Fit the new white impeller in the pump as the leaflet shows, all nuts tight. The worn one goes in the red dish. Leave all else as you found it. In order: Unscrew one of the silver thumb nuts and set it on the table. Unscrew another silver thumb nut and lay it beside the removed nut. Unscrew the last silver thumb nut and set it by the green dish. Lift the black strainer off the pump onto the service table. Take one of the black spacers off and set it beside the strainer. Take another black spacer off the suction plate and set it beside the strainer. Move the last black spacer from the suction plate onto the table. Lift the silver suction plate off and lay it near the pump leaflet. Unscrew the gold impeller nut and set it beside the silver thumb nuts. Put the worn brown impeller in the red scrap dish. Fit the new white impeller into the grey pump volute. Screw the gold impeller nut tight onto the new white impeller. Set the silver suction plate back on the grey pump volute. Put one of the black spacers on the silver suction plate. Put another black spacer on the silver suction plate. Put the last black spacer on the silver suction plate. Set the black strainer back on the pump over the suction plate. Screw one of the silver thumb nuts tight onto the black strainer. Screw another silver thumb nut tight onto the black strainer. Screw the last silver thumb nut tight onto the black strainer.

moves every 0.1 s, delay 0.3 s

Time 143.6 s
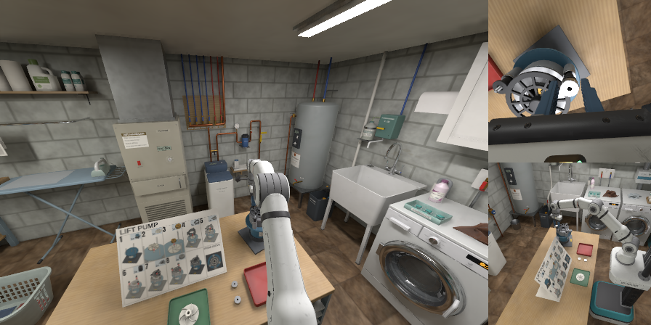C522 R512640444500600500504500600034e521560354

R500500499500559500500
R500499500500558500500
R500499500500554500466
R500500500500535501500
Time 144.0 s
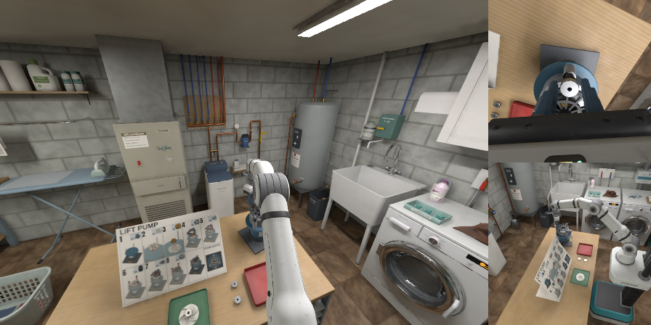C522 R512640444500600500577500564034e521560354

R500500500500514501500
hold
R500500500500496500500
R500499500500477500500
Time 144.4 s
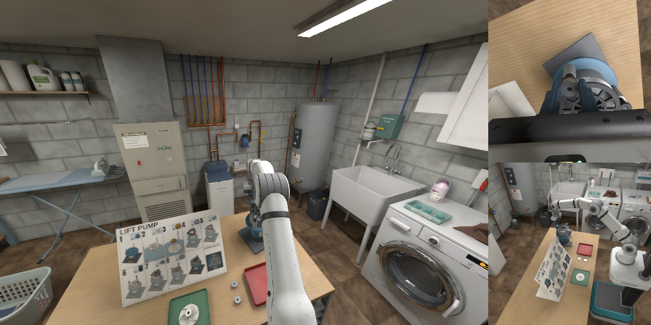C522 R512640445500600500600500507025e521560354

R500498500500455500500
R500497500500444500500
R500496500500442500500
R500496500500442500500
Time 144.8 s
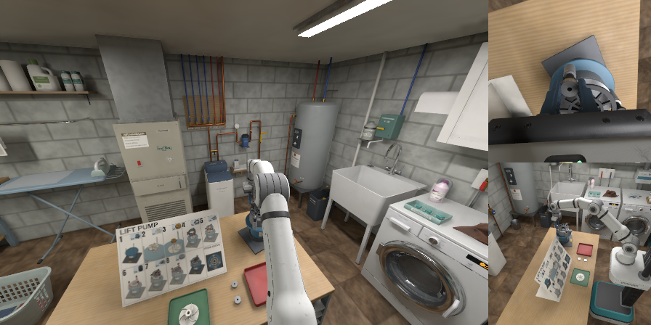C522 R512640444500600500596500527024e521560354

R500496500501441500500
R500496500501441500500
R500496500501442500500
R500496500501442500500
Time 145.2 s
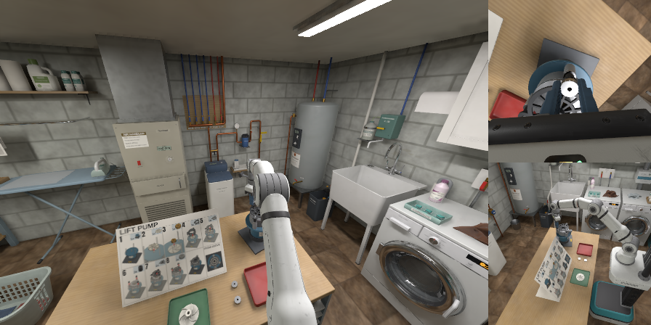C522 R512640444500600500544500590024e521560354

R500496500501441500500
R500496500501441500500
R501499499501442500500
R500501499500442500500
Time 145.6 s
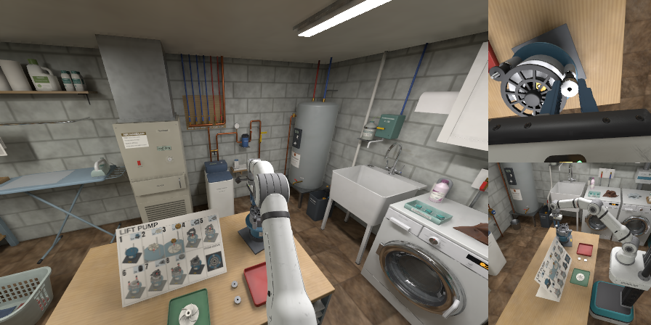C522 R512640444500600499463500593024e521560354

R500500499500445500500
R500500500500465500500
R500500500500486500500
hold
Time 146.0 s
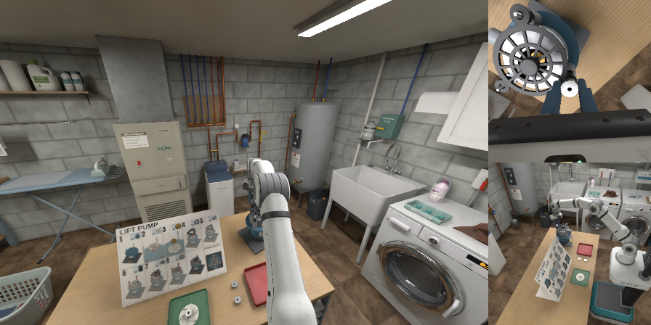C522 R512639444500600500406500535024e521560354

hold
hold
hold
R500487499
R499476497500501500500
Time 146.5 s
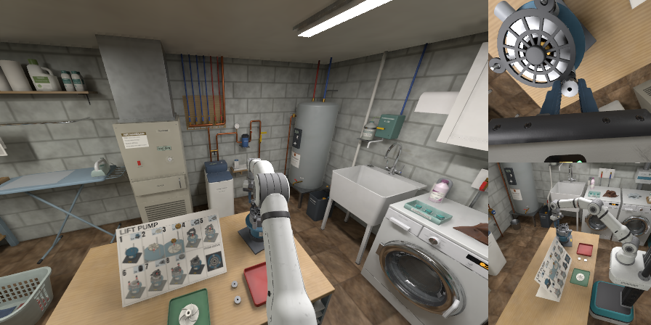C522 R512639444500600500401500514024e521560354

R494477486500504500500
R489487473500508500500
R482494458500513500500
R477497447500517500500
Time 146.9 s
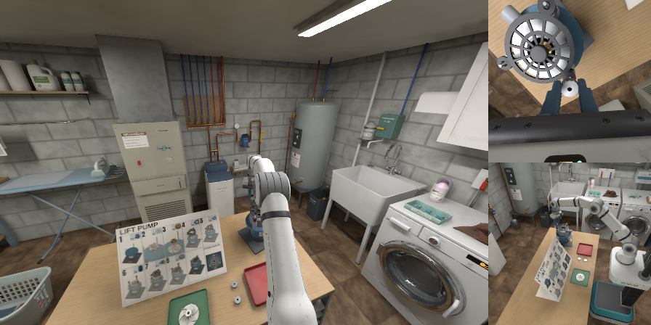C522 R512633444500600500401500515024e521558353

R474499440500518500500
R474500440499519500500
R475506441499519500500
R476514443499519500500
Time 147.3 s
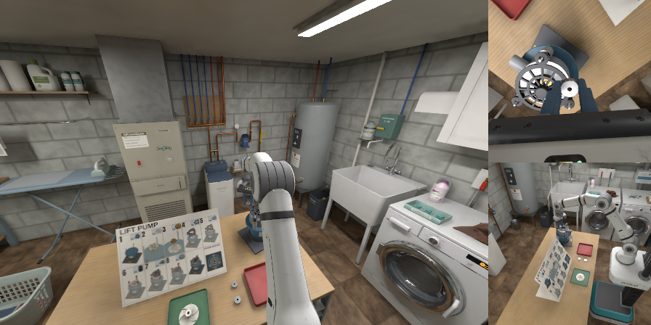C522 R504631425500600501406500534024e518545340

R477525447499519500500
R479534451499519500500
R480541455500519500500
R481542456500519500500
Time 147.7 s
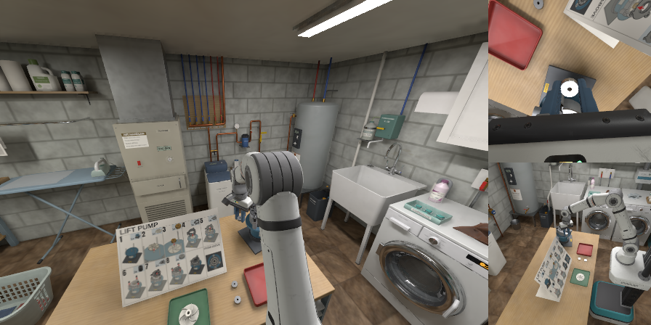C522 R494635401500600501419500558024e515533323

R481542456500519501500
R481542456499518501500
R481543456499518500500
R481543457500519500500
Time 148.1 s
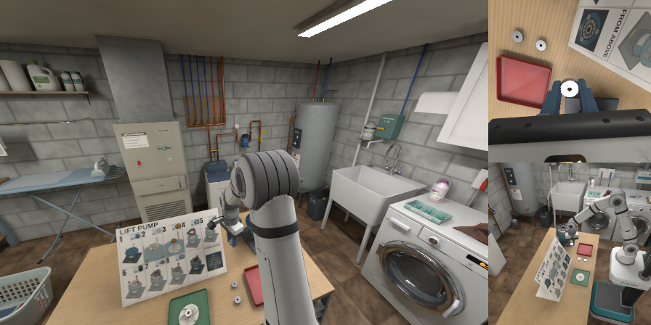C522 R486652382501600501438500578024e511530317

R484546463500519500500
R488548472500518500500
R494544485500514501500
R498535495500510501500
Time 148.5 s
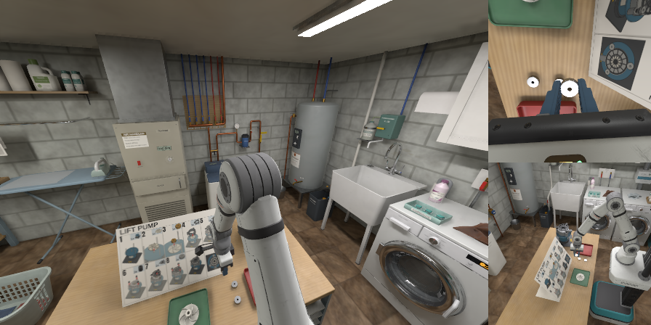C522 R478670364501600500461500592024e504533318

R500524499
R500516500500502500500
R500508500
hold
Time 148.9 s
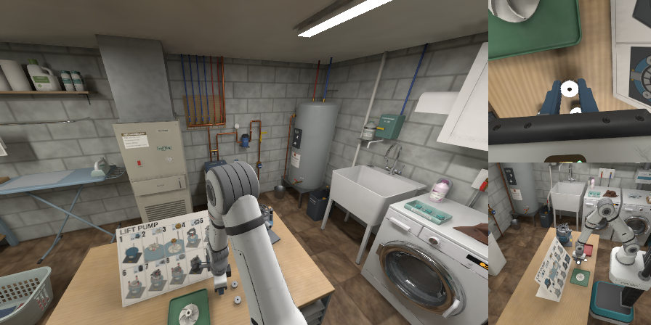C522 R476687358500600500478500598024e495541327

hold
R500501500500500500510
hold
R500500500
hold
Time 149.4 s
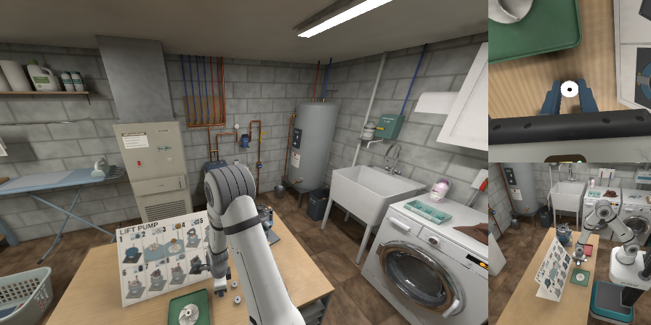C522 R476690358500600500479500598024e493544330

hold
hold
hold
R501487500
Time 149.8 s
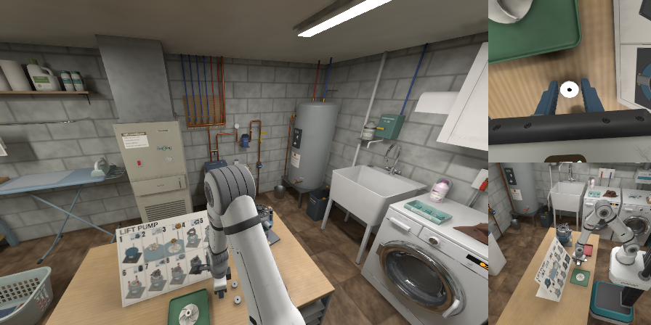C522 R476690358500600500479500598034e493544330

R501473501
R504460506500503500500
R509455513500507500508
R516455525500513500500
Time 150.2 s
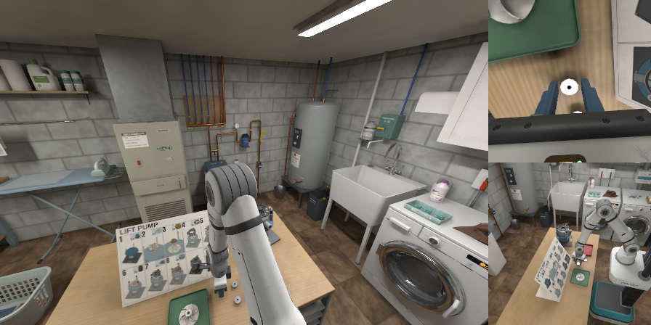C522 R476686358500600500479500598034e494542329

R521457534500518500500
R524458539499521500500
R525459540499522500500
R525459540500522500500
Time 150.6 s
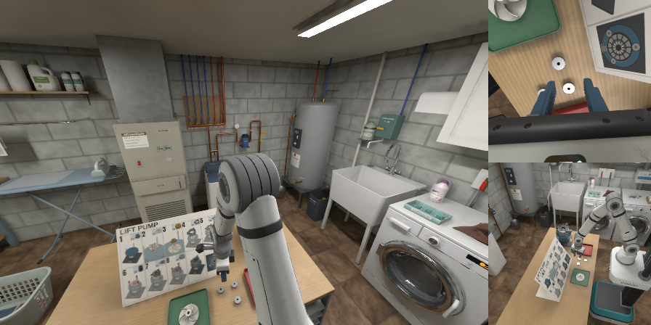C522 R481668366500600501492499600042e503533319

R525459539500521499500
R525459540500521499500
R526462541500521500500
R528469544500522500500
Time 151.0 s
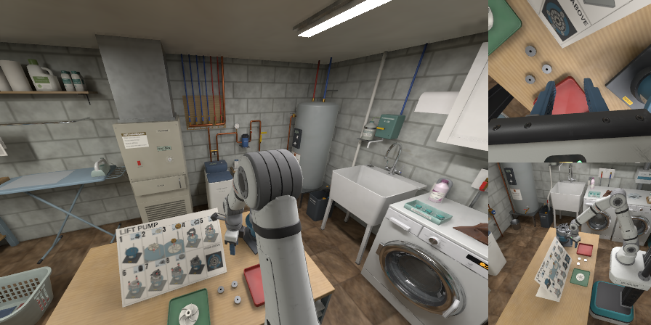C522 R491651382499600500524500597042e512530316

R531476547500523500500
R532487551500522499500
R533495552500521499500
R532499551501521500500
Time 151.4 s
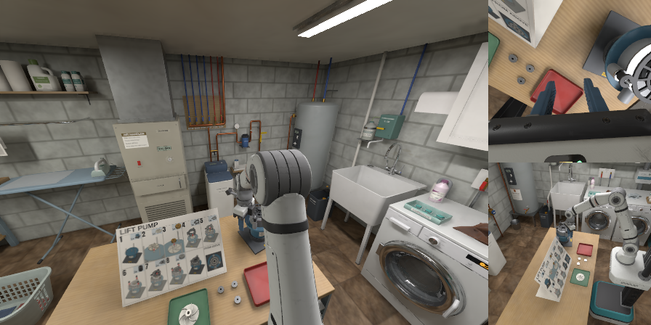C522 R502636400500600500553501585042e517531320

R531500548501520500500
R525500538501515500500
R517501527500510500500
R508500513500506500500
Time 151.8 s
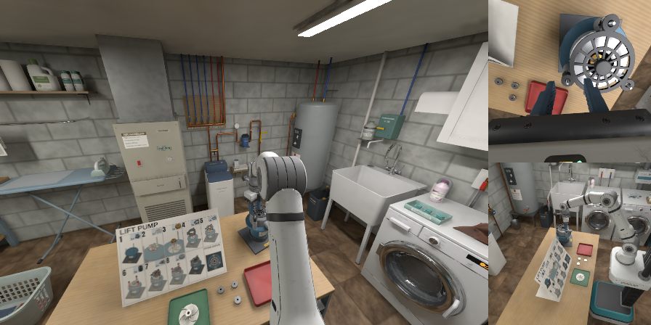C522 R515634421500600500576500564042e522539333

hold
R500499500501500499500
hold
hold
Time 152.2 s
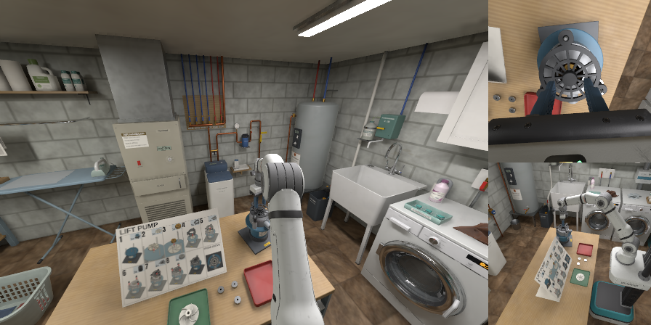C522 R521634431500600499585501553042e525547342

R500507500
R500514499
R500518500
R500516500
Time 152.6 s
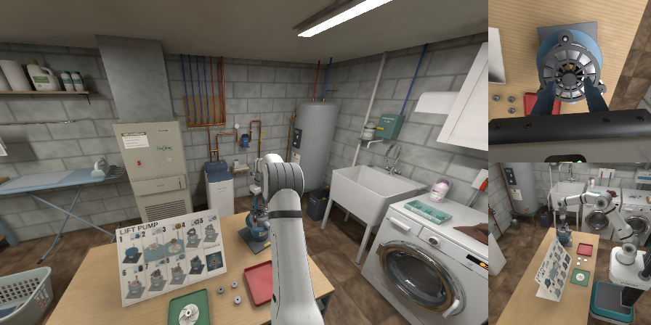C522 R521634431500600500584500554042e525547342

R500510500
hold
hold
R500499499500500500460
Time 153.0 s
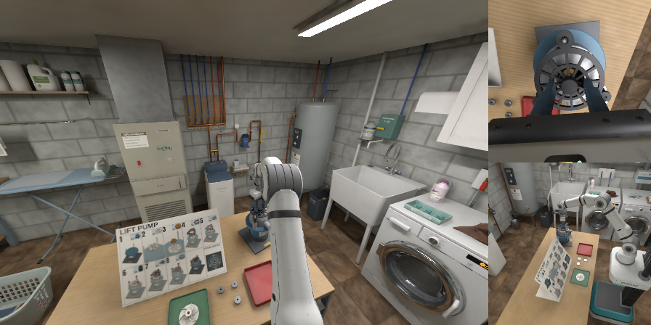C522 R521641431500600500584500554042e525548344

R500499500500500500460
R500499500500500500460
hold
R500500499500500501468
hold
R500500500500500500500
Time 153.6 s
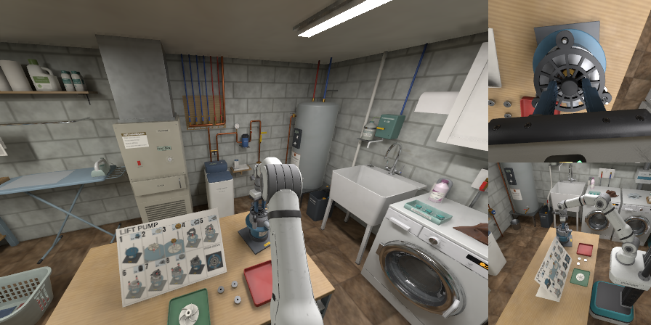C522 R521641431500600500584500554032e525548344

hold
hold
hold
hold
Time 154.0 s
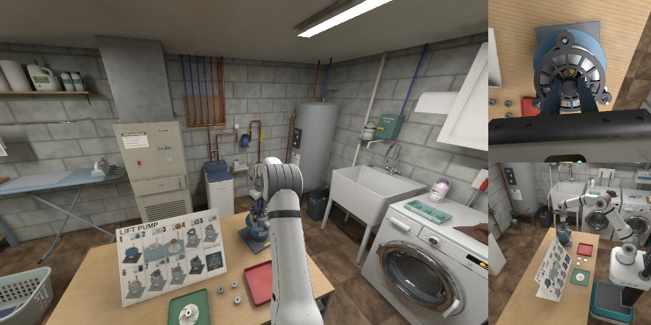C522 R521641431500600500584500554024e525548344

hold
R500487500
R501474498
R507472491
R514481480
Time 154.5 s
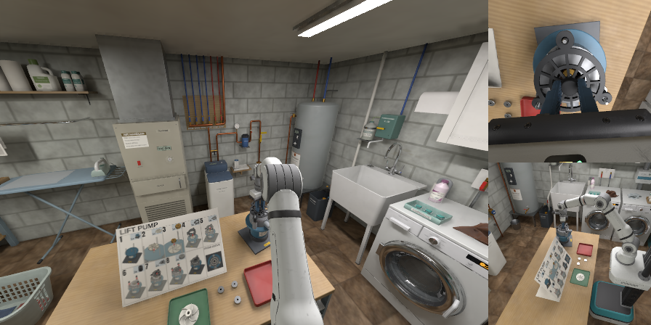C522 R521641431500600500584500554024e525548344

R524490467
R533496455
R538499447
R539501446
